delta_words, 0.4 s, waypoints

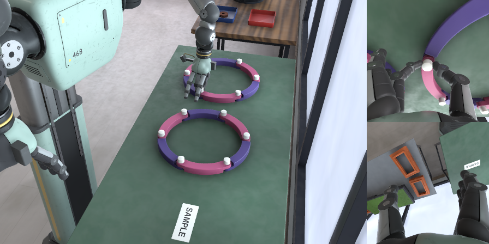R -265 495 428, 0 100 0, 52 0 85, 126, tips 0 -75 145, 23 74 147, 0 74 147, -23 74 147. L 77 893 1336, -3 100 -6, 48 7 87, 17, tips 0 18 143, 23 -87 140, 0 -18 147, -23 -88 140. Base. Camera 934, 0 62 78, 100 -1 0

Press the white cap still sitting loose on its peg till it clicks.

R left 1 tipaway 0 L up 11 tipaway 0 open 7t500505500i500499500m500497500r500500500 B500500500
